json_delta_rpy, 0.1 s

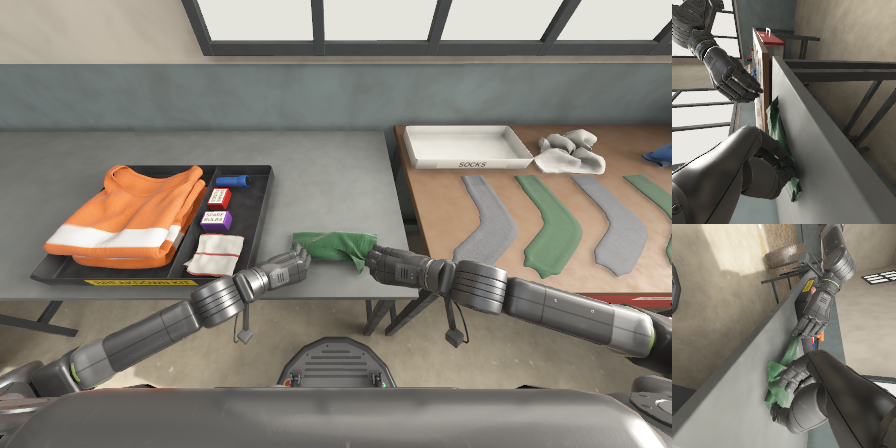R 326 -120 57, 64 0 -77, 0 100 0, 24, tips 15 27 125, 21 66 125, 4 67 125, -13 66 122, -27 69 109. L 352 105 27, 77 0 -64, -6 100 -6, 0, tips 16 -45 122, 22 -58 126, 3 -51 123, -13 -49 122, -28 -51 109. Base. Head 0 52. Camera 88 0 562, 58 0 -82, 0 -100 0

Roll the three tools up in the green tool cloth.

{"left": {"thumb": {"thumb_x": -2.0, "thumb_y": 11.2, "thumb_z": 8.1}, "index": {"index_x": 0.9, "index_y": -7.6, "index_z": 3.8}, "middle": {"middle_x": -0.2, "middle_y": -5.7, "middle_z": 2.0}, "ring": {"ring_x": 0.0, "ring_y": -4.6, "ring_z": 0.0}, "little": {"little_x": -0.1, "little_y": -3.5, "little_z": 0.0}}}
